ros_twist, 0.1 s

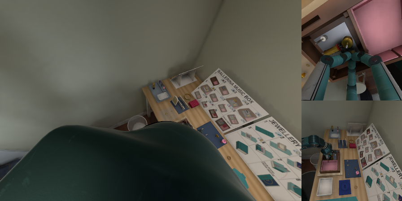R 313 -110 828, 0 0 -100, -100 8 0, 2, tips 0 -10 152, 7 4 151, -9 5 152. Base. Camera 87 30 1607, 43 22 -88, 45 -89 0

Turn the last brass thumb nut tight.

twist: {linear: {x: -0.005, y: 0.005, z: 0.020}, angular: {x: -0.01, y: 0.02, z: 1.59}}
gripper: {position: 0.006}
thumb: {thumb_x: 0.000, thumb_y: 0.000, thumb_z: 0.000}
index: {index_x: 0.010, index_y: 0.010, index_z: 0.008}
middle: {middle_x: 0.000, middle_y: 0.000, middle_z: 0.000}
cmd_vel: {linear: {x: 0.000, y: 0.000}, angular: {z: 0.00}}
